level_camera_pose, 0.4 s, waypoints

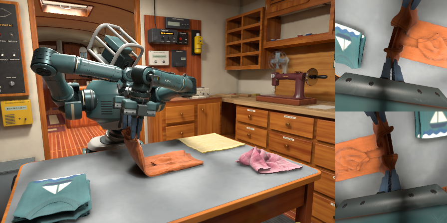R -169 208 903, -4 97 -23, -90 -14 -40, 5. L -117 208 781, -16 99 -1, 89 15 42, 6. Base. Camera 1165, 0 16 99, 100 2 0
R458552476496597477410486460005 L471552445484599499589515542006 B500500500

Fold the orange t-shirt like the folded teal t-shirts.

R458552476495597477410486460003 L471552445483599499589515543004 B497551501
